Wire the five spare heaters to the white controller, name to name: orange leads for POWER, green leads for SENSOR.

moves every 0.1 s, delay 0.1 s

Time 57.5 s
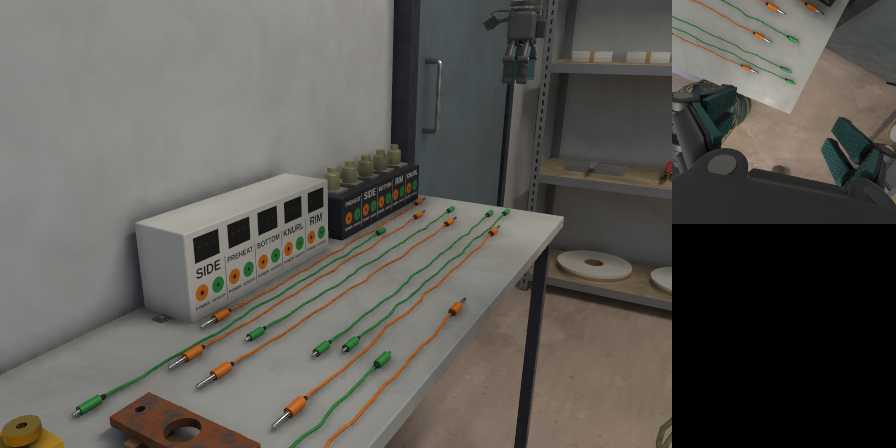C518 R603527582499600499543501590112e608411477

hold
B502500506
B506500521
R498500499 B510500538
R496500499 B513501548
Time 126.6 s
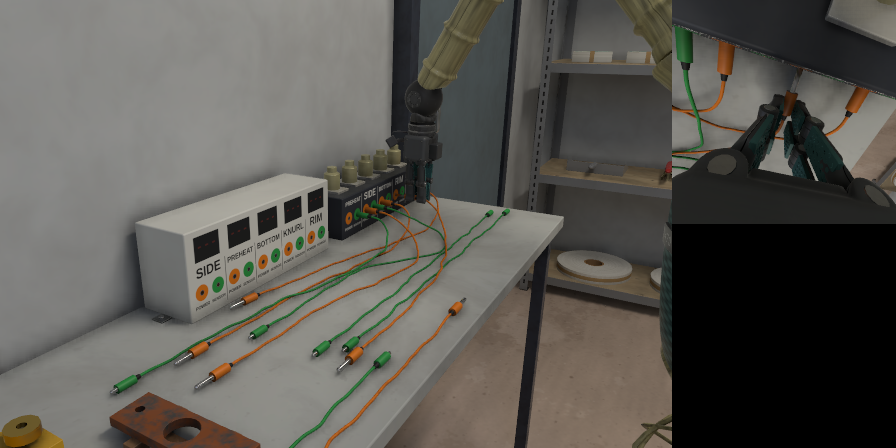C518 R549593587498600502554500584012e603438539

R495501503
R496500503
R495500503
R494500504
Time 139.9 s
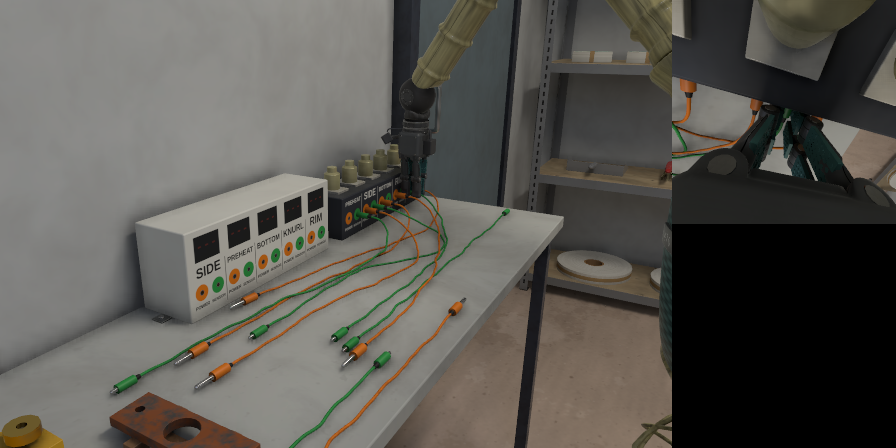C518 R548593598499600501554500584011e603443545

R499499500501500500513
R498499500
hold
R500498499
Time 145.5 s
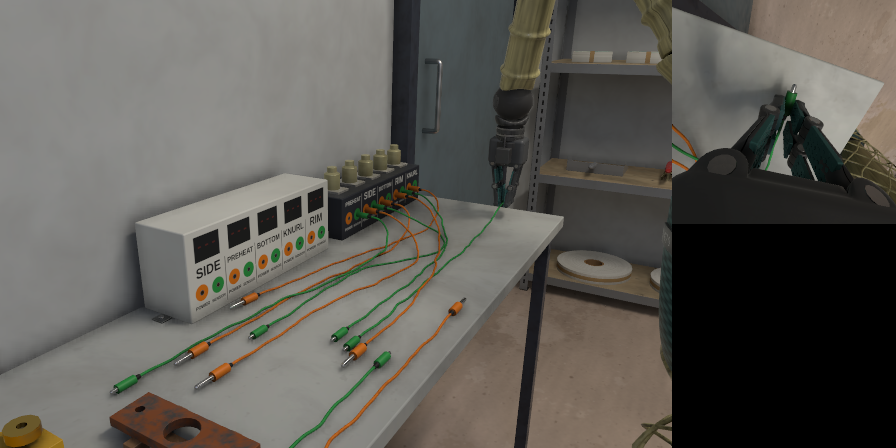C518 R601593584500600502585501447011e606430528

R490476508500485499500
R484489513500477500500
R481497516500470500500
R480500516500467500500
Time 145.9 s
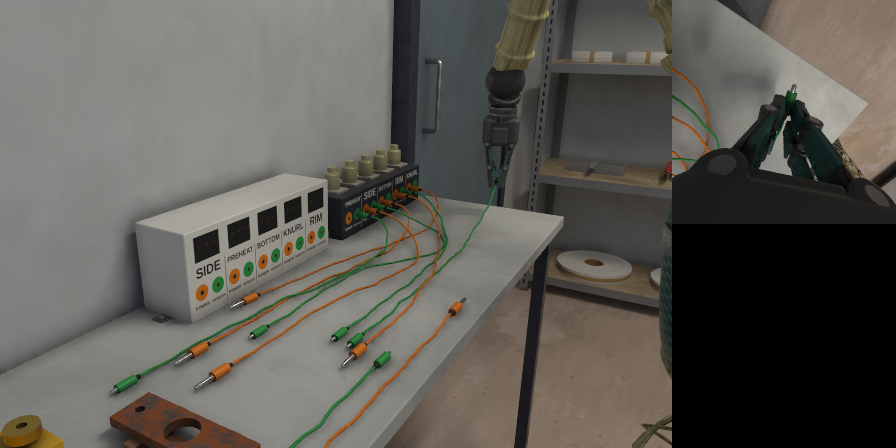C518 R595584587500600502596501473011e609425521

R478500516500466500500
R478500517500466500500
R479500517500466500500
R479500516500466500500
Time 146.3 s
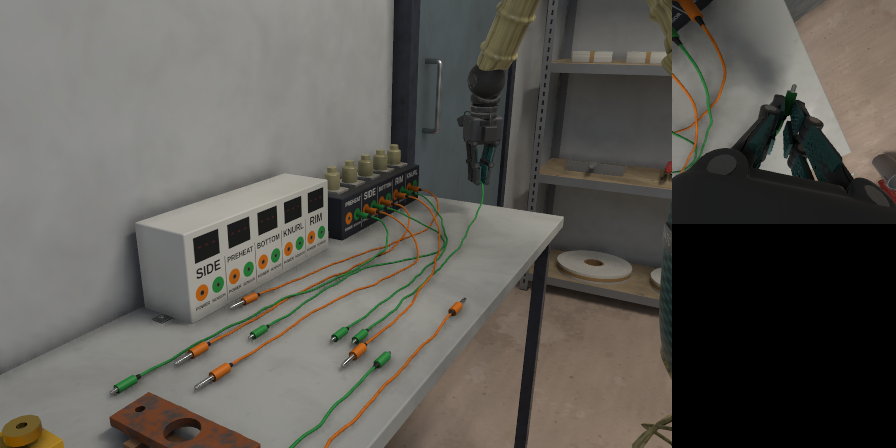C518 R586584594499600502597500524011e614427530

R479499516500467500500
R479499516500468500500
R480500515500469500500
R482504513501475500500
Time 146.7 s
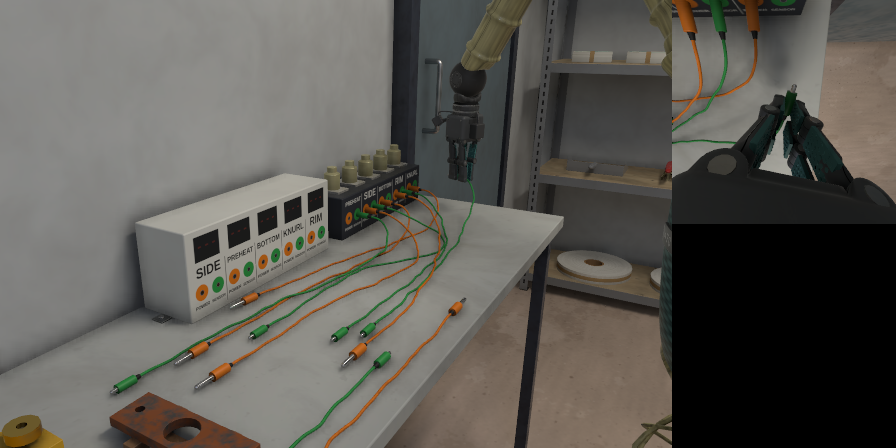C518 R576584602499600501574500568011e620431539

R483509512501481501500
R483518511500489501500
R484523512500496500500
R484518512
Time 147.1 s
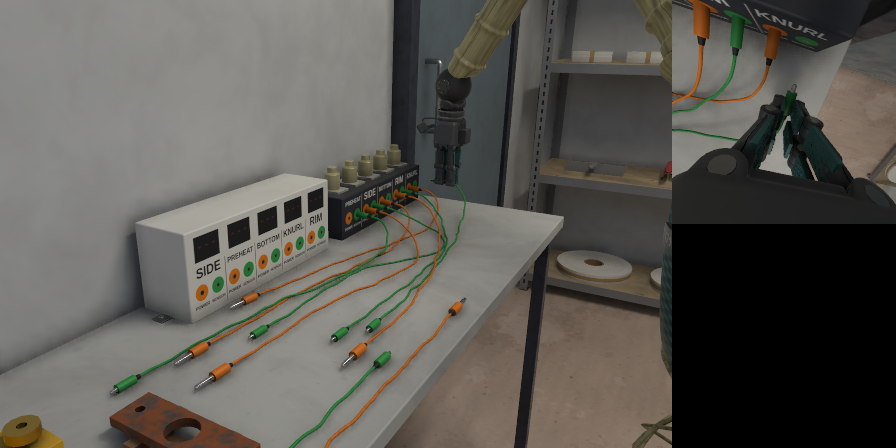C518 R569589607498600501555500584011e620437548

R486507509
R490499505
R494498503
hold
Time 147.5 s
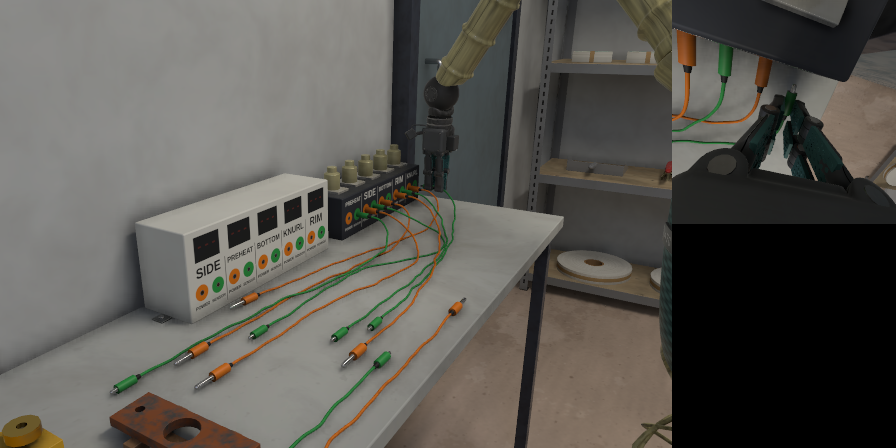C518 R563592610498600501555500584011e615443551

hold
hold
R500499499500499500500
R500499499
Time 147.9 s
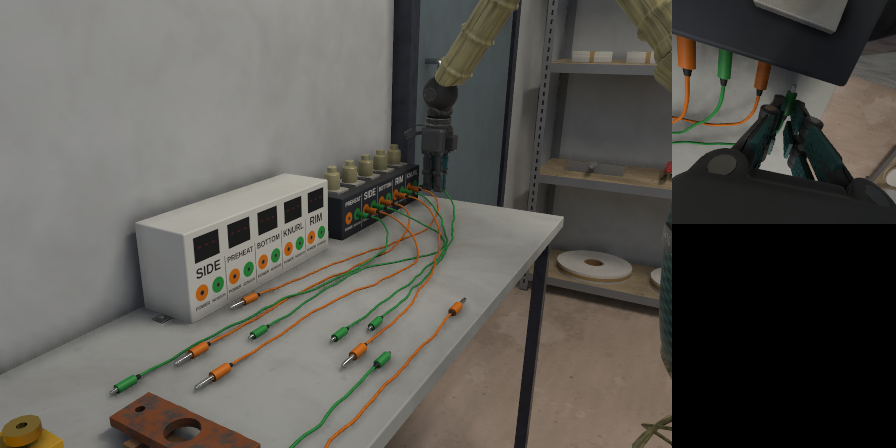C518 R563593611498600501555500584011e614443552

hold
hold
R498499500
R497499501
R496499502
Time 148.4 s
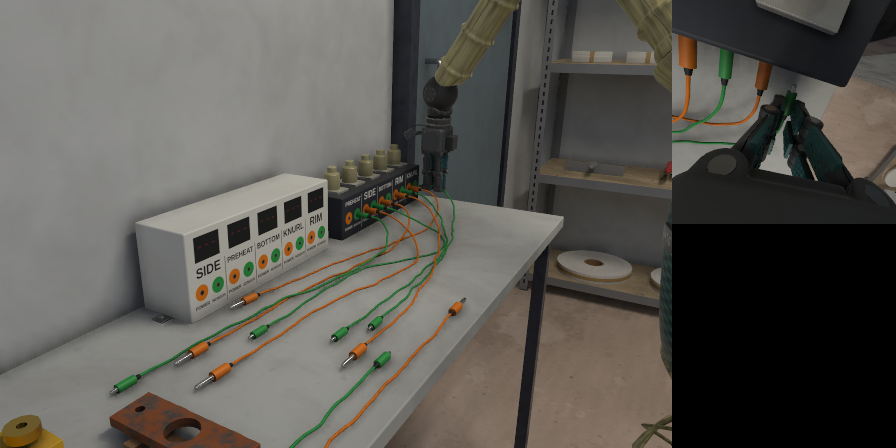C518 R563593611498600501554500584011e614443552

R495499503
R495499503
R495500502
R495500502
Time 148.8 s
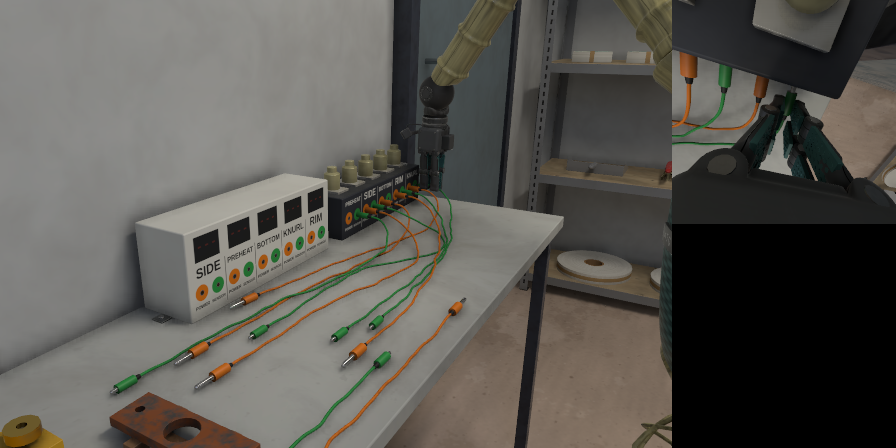C518 R561592612498600501554500584011e613444552

R495499503
R495499503
R495499503
R495499503
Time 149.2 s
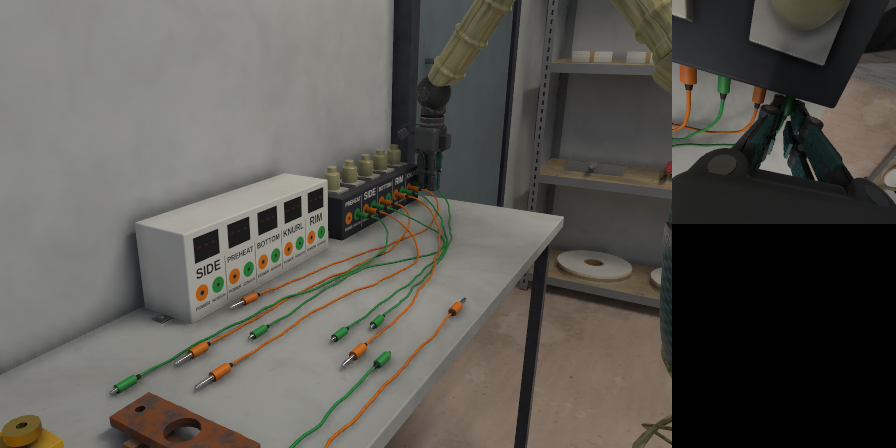C518 R559593613499600501554500584011e612445553

R494499504
R493499504
R493499504
R494499503
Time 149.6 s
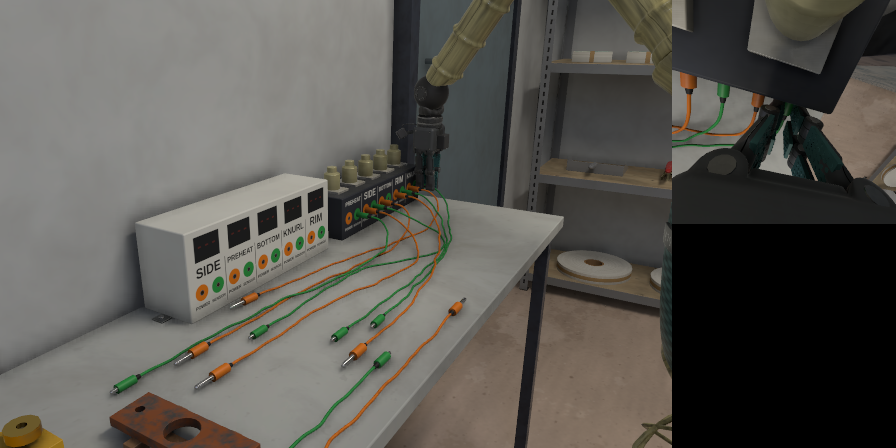C518 R558593614499600501554500584011e611446553

R493499504
R492499505
R491499505
R490499506
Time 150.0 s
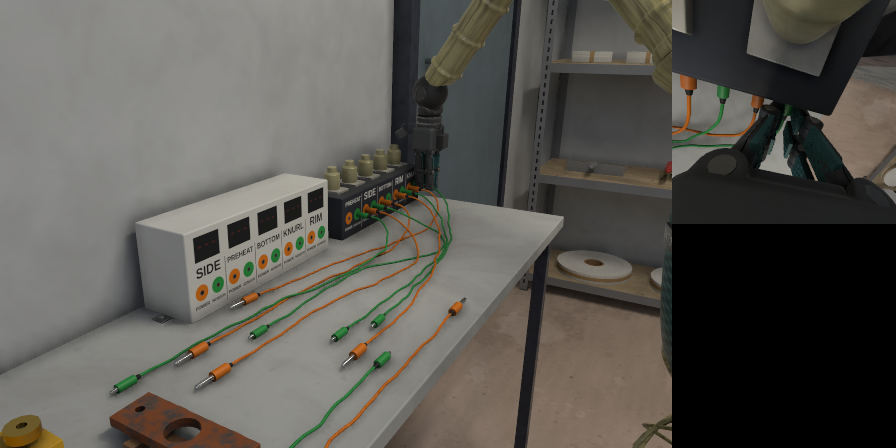C518 R558592614500600500554500584011e611446553

R489499507
R499501500500500500500
R500500499501500501500
R499500499
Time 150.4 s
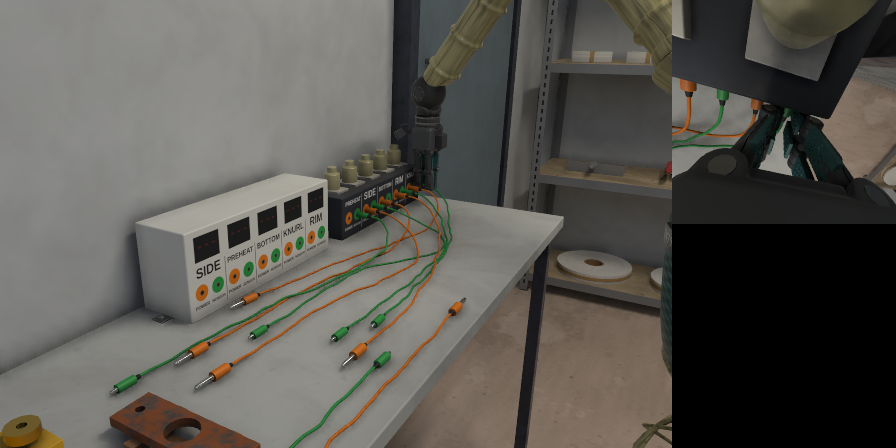C518 R558593614501600500554500584011e610446553

hold
R499499500
hold
R500499500501500501500
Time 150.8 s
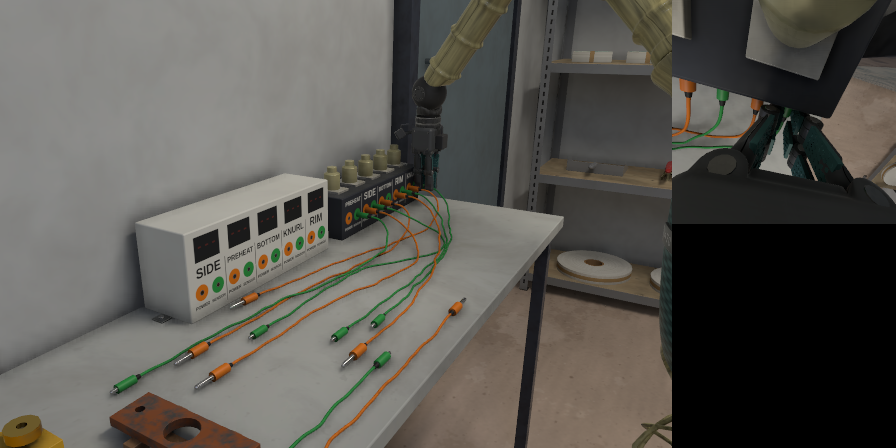C518 R558593614500600500554500584011e611446553

R500499499501500502500
R501498499
hold
R501498499
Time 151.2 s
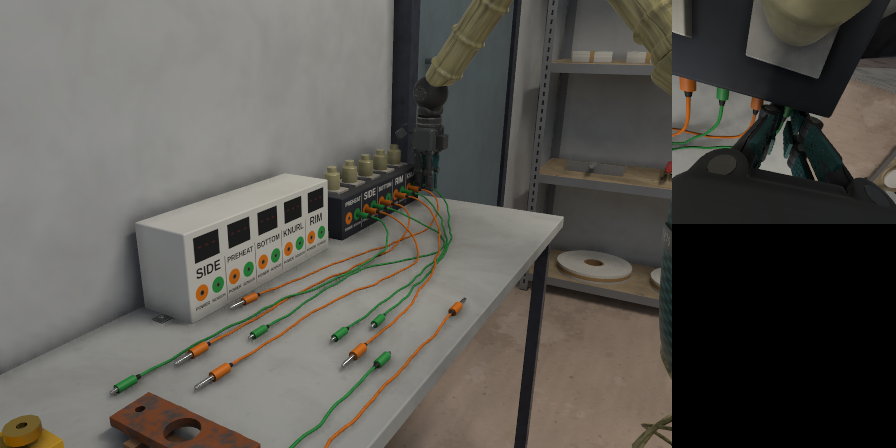C518 R558593614498600501554500584011e612446553

hold
hold
R501498499500500500513
R500498499
hold
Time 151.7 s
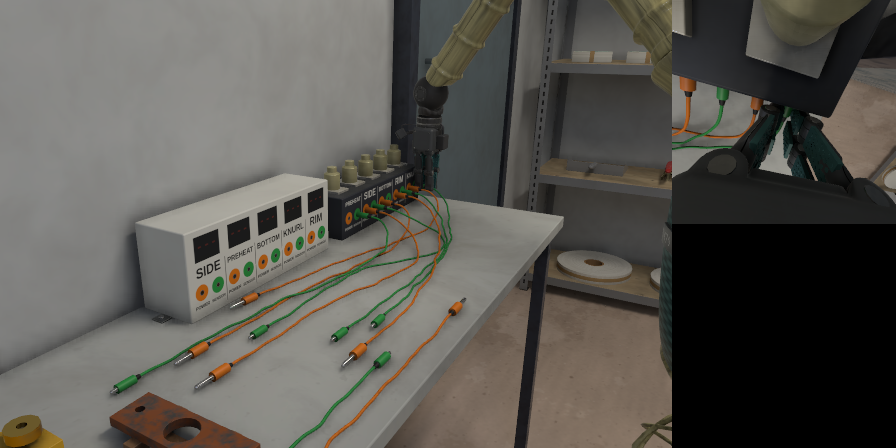C518 R558593614498600501554500584011e612446553

R499498499
R500497499
R501495499501500500532
R504487496
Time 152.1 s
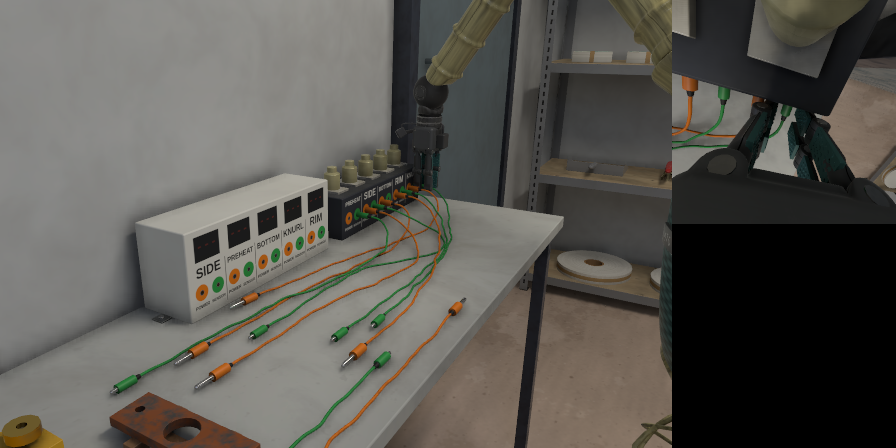C518 R558592614498600501554500584024e612445553

R505479492500500500500
R501479483500497500500
R495485474500494500500
R487493461499490500500
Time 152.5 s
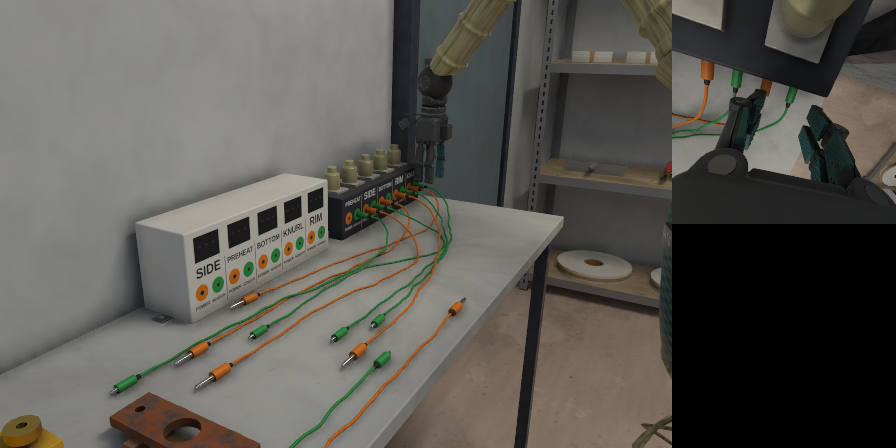C518 R559585610498600502553500585056e615440548

R481498450499487500500
R478499442500485500500
R477499439500485499500
R477500439500484499500
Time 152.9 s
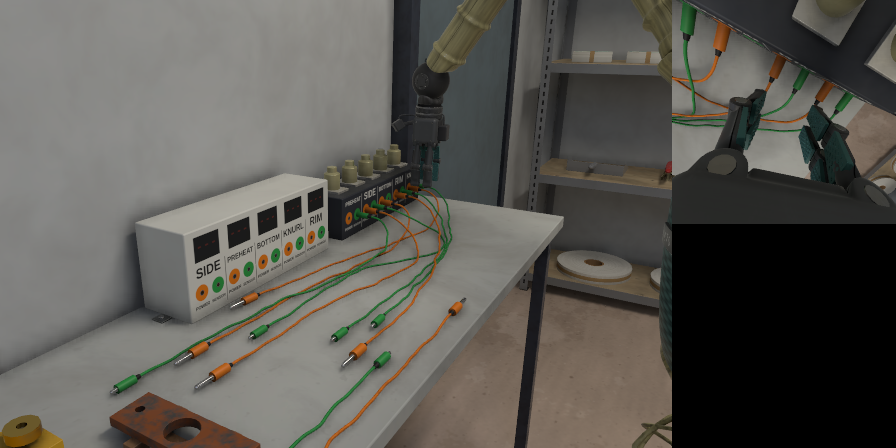C518 R553584590498600501537500593056e613434539

R477501440499484500500
R476500439499484501500
R476499439499484500500
R476500439499484500500
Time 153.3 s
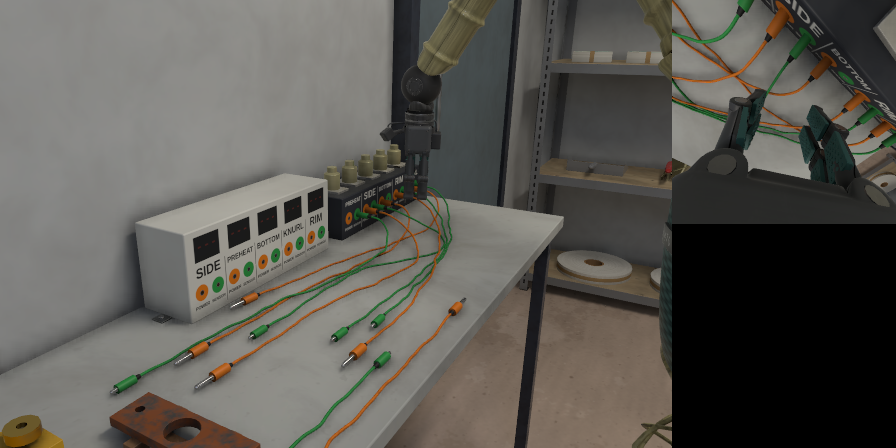C518 R544584563498600501513499599056e607429528

R476500439499484500500
R476500440499484500500
R476500439499484500500
R476500439499484501500
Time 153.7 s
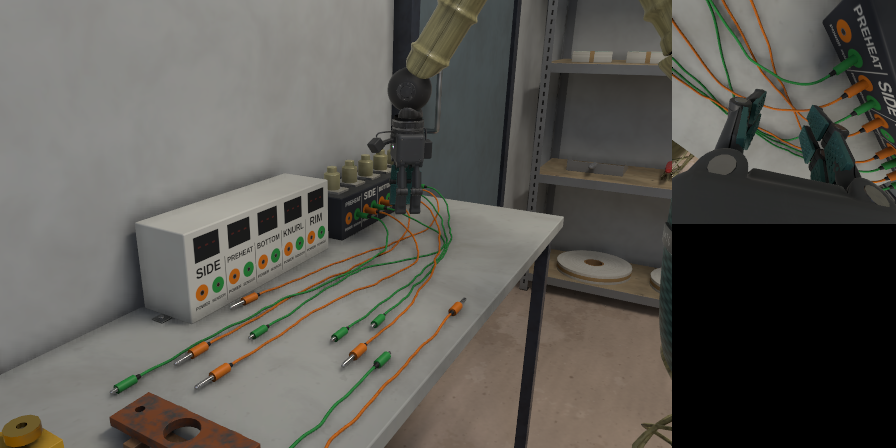C518 R534584536499600501489499599056e600427516

R476500439499485501500
R476499439499485500500
R476499439499484500500
R475500439499484500500
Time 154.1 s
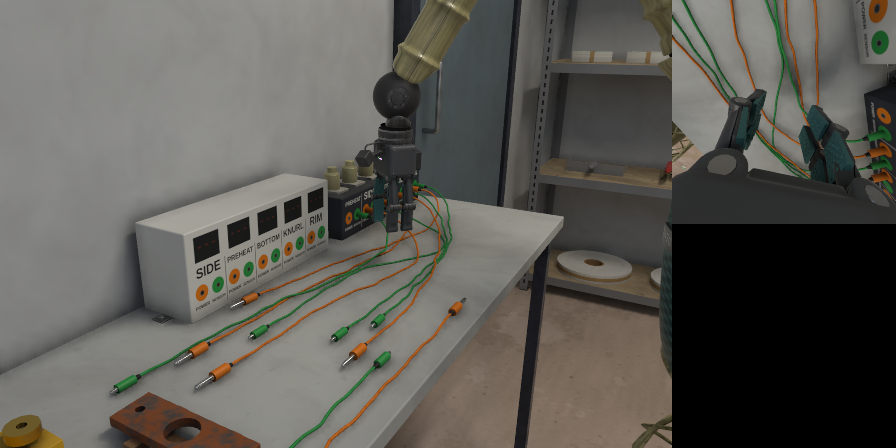C518 R525584509499600500466499594056e592427504

R476500440499484501500
R475500439499484501500
R475500439499484500500
R476500439499484500500
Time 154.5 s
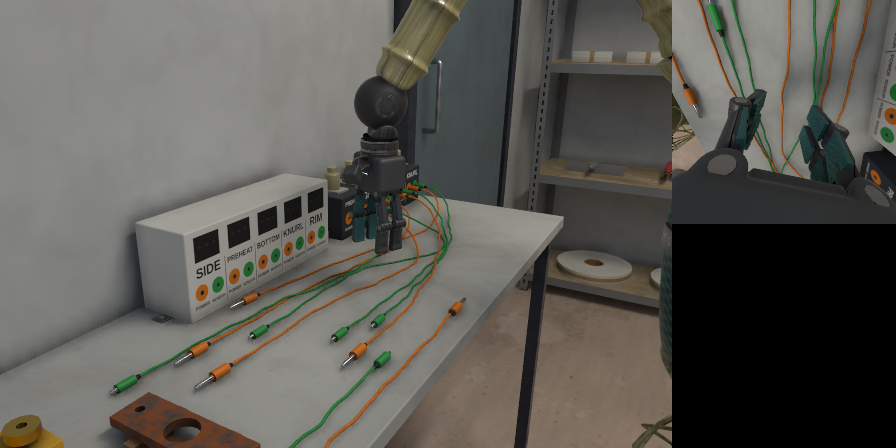C518 R516584483499600500444499583056e585428492

R475499440499484501500
R476500441499485501500
R478501444499486500500
R481506455499488500500
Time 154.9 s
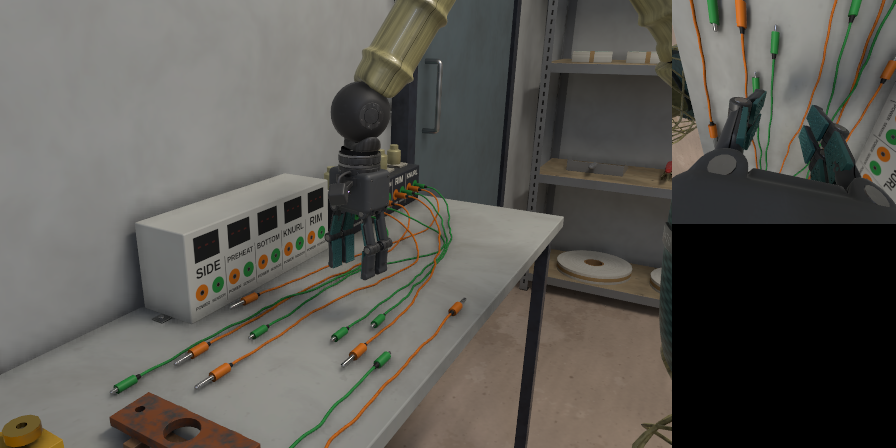C518 R507584456499600500426499567056e577432480

R487511469499492500500
R493515484499496501500
R497515495
R500512500
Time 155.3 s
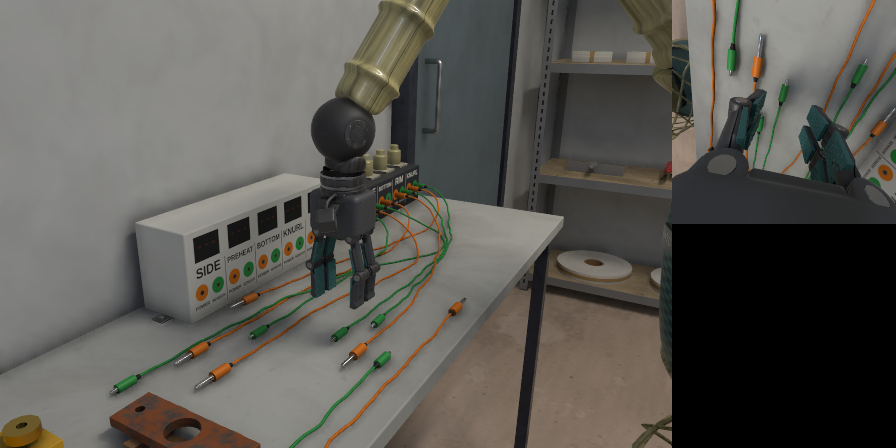C518 R502589442499600499418500557056e570437473

R500507500500500500500
R500503500
hold
hold
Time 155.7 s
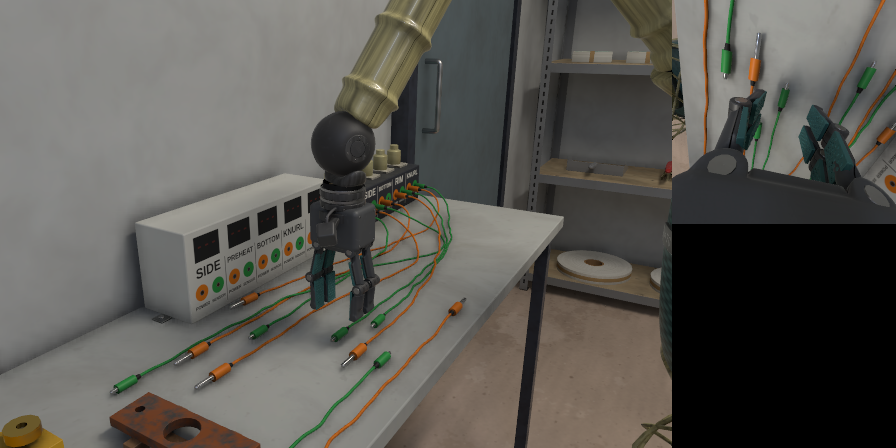C518 R502592441499600499418500557056e568439472

hold
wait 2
R500500501
hold
hold
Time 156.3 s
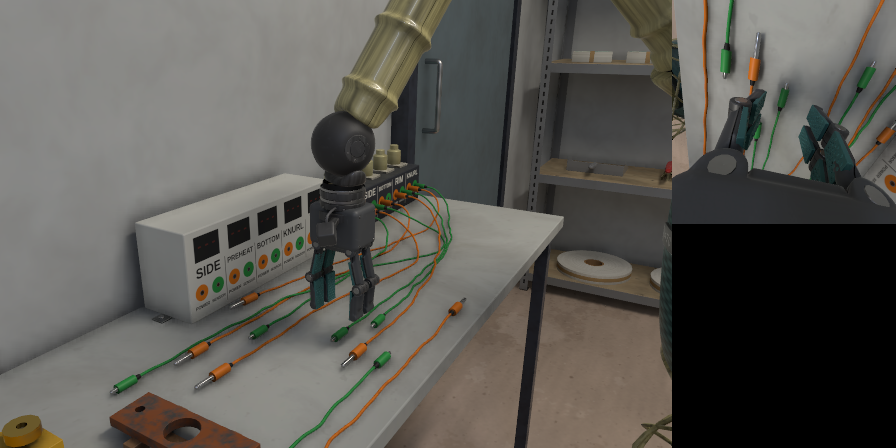C518 R502592442499600499418500557056e568439472

hold
R502508500500499500467
R504516501
R504520501500499500500
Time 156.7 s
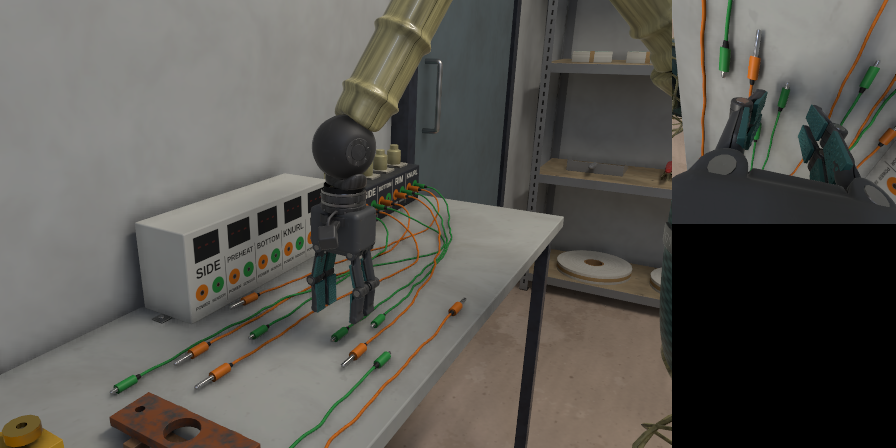C518 R502595442499600499417500556046e567440472

R503519500
R502516500
R500511500
R500507500
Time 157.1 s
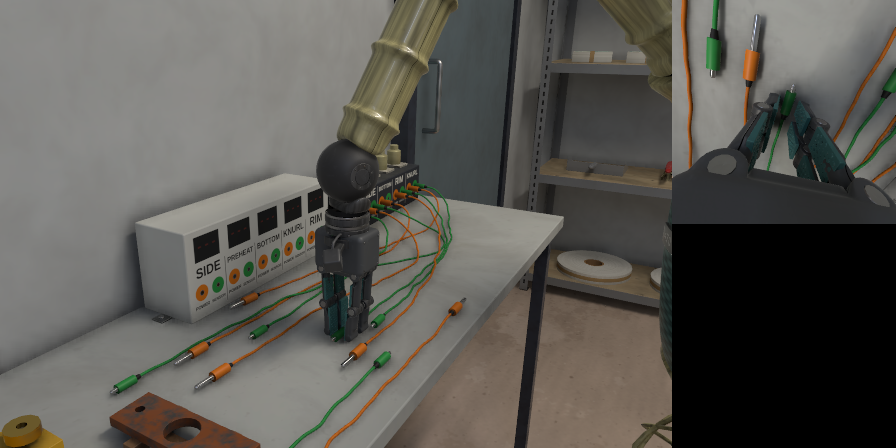C518 R503602442499600499417500556023e563444471

R500507500
R500507500500500500490
R500507500499500501490
R500507500499500501481
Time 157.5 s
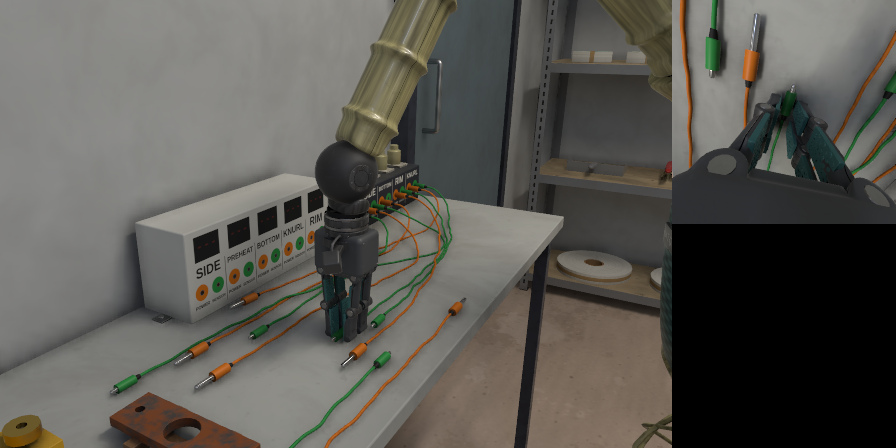C518 R503602442500600500417500556014e562444470

hold
hold
hold
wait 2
R500495500
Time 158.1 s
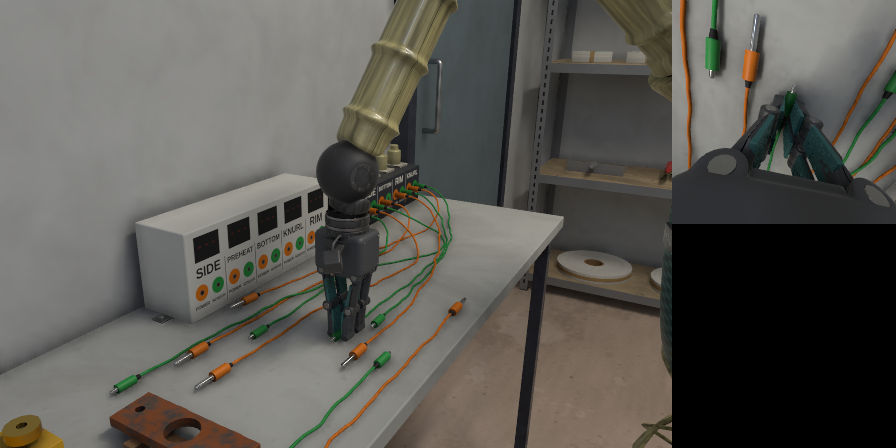C518 R503602442499600499417500556011e562444471

R500482500
R500465502500501501500
R501457505500504500500
R502464515500510500500
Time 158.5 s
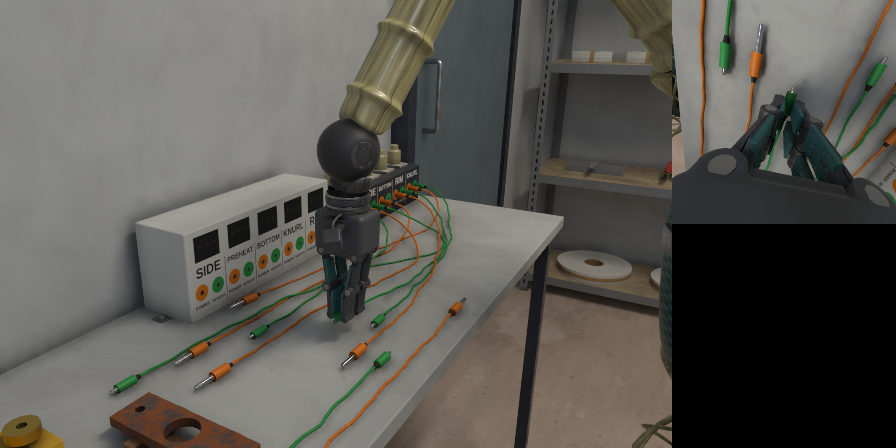C518 R503592443498600499418499557011e567439472

R503477525500516500500
R506489537500523500500
R508496545500529499500
R508500550500532500500
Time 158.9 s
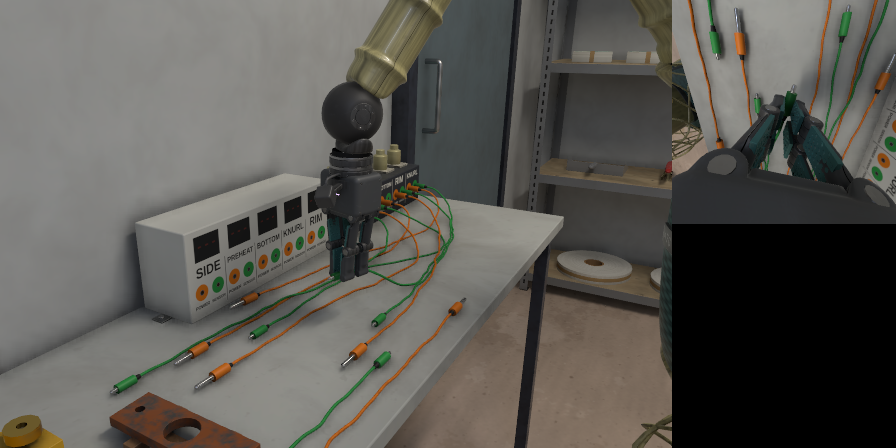C518 R505584456498600499437500578011e576432477

R508500552501533500500
R509500552501534500500
R508499551501534500500
R508499552501533500500
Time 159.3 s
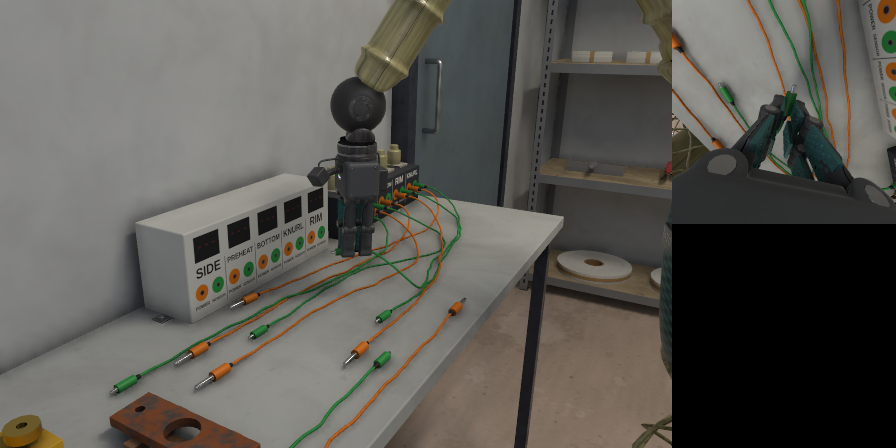C518 R508584478498600499483500599011e580430480

R508500552501533500500
R508500550501533500500
R507500547501531500500
R504504540501525500500
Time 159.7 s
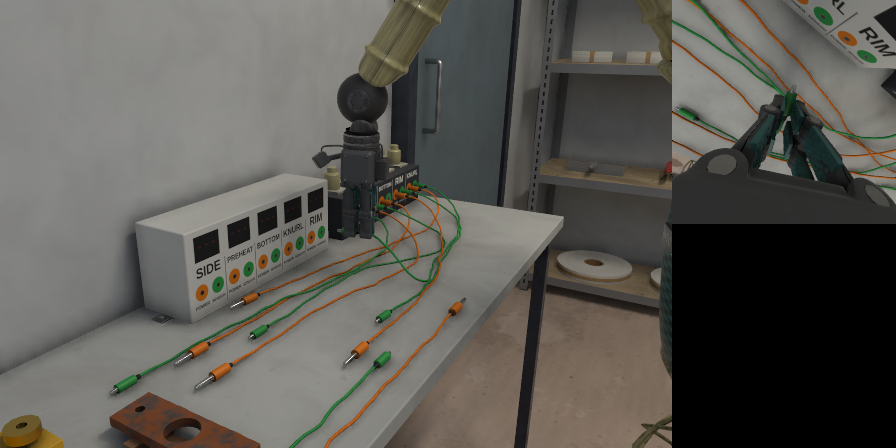C518 R510584501498600500533500594011e580429483

R500511533501519500500
R493520524501511500500
R487524516
R485517511
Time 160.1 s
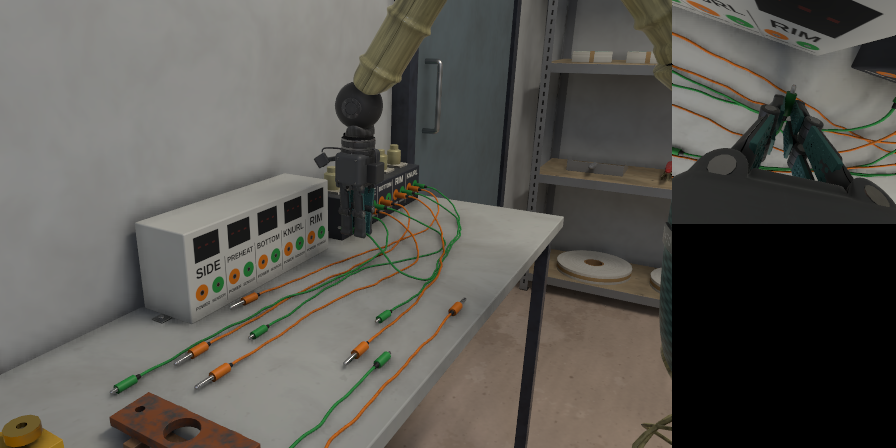C518 R509590514499600501555500584011e576434486

R487507509
R491500506
R495500503
R497500501
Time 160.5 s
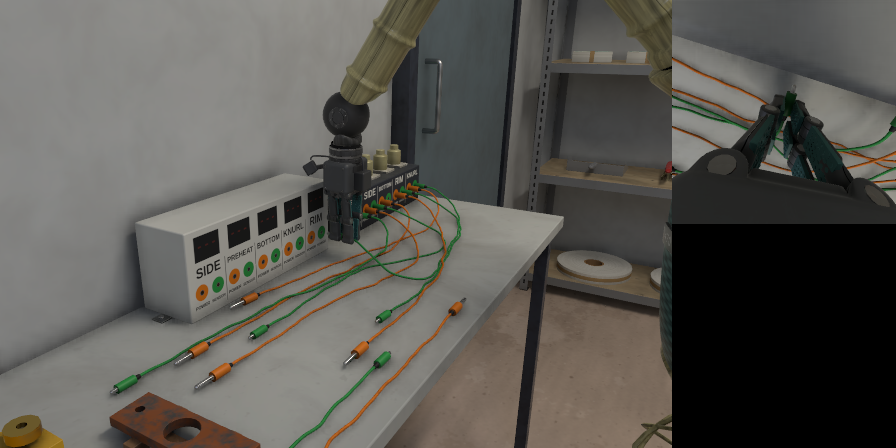C518 R503593517499600502554500584011e570439489

hold
hold
hold
R500500500
R498500502
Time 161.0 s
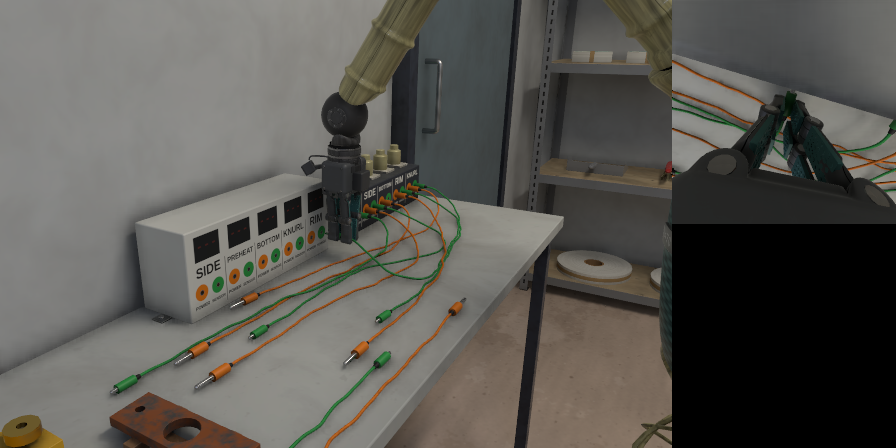C518 R503593517498600502554499584011e570439489

R497500503499500500500
R496500503
R496500503
R495500503
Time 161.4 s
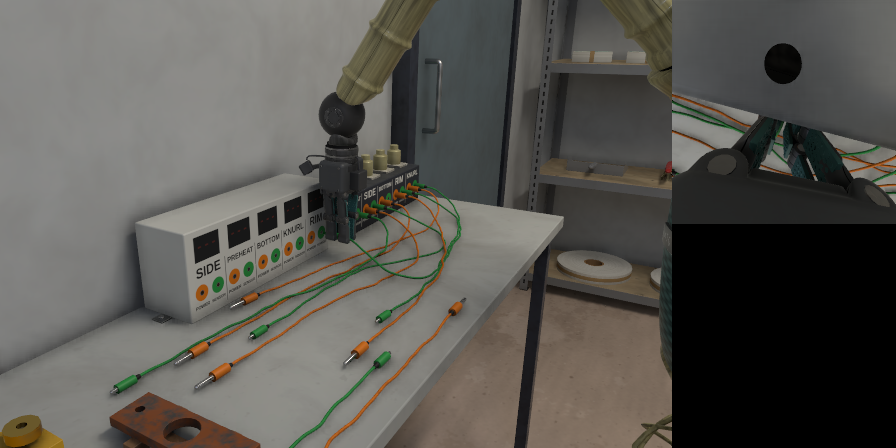C518 R501593519498600501554500584011e569440491

R495500503
R496500503
R495500504
R494501504
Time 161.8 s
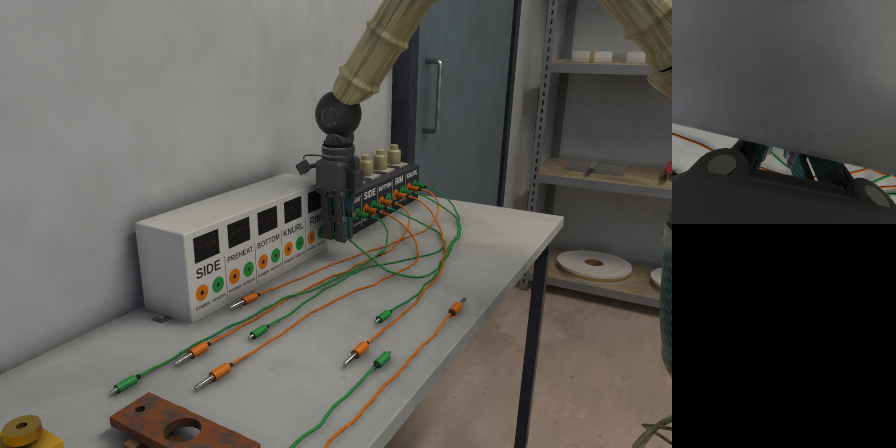C518 R500593519499600500554500584011e569441492

R494501504
R493501504
R493501505
R493501504
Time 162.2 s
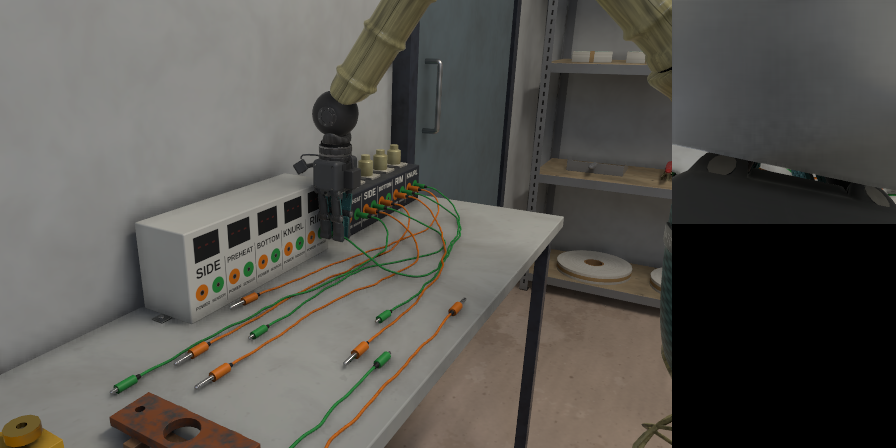C518 R499593520499600500554500584011e568441492

R493501505
R492501505
R491501506
R490501507
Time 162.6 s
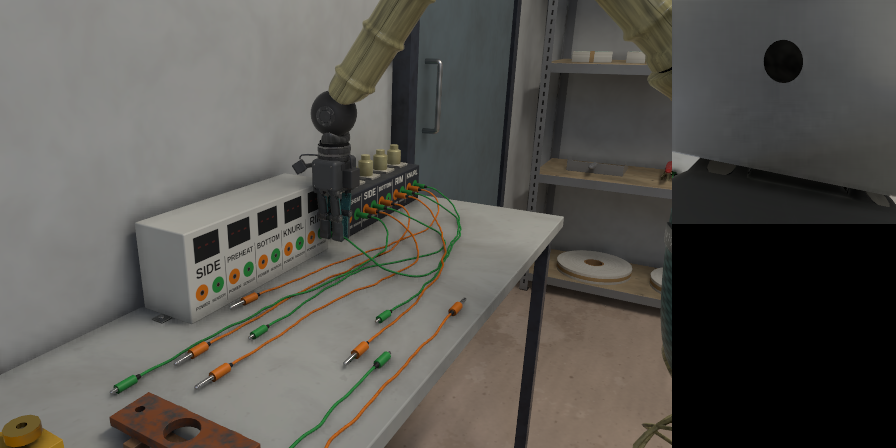C518 R499593520500600500555500584011e568442493

R499501501500500500500
R499501501501500501500
hold
hold
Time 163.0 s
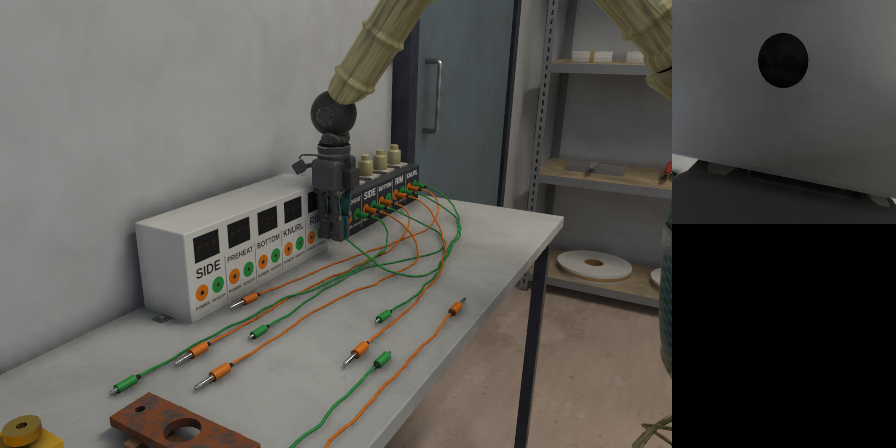C518 R499593520500600500554500584011e568441492

hold
hold
R500500500501500501500
R501500500
hold
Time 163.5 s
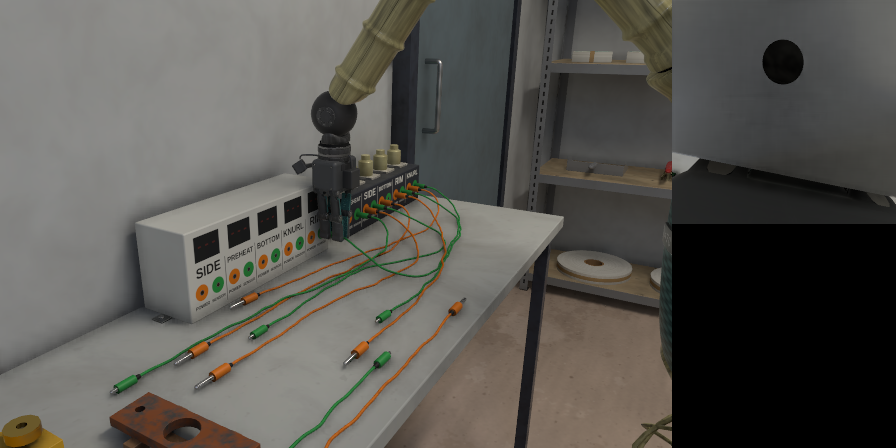C518 R499593520499600500554500584011e568441492

hold
R500500500500500501513
hold
R500499500
R500498500
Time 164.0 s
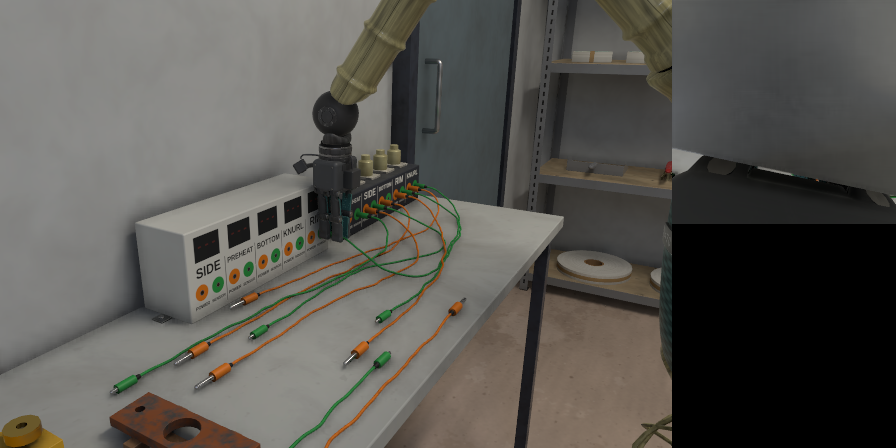C518 R499593520498600500554501584022e568441493

R500497499
R501495499
R504488497
R506480494500500500532
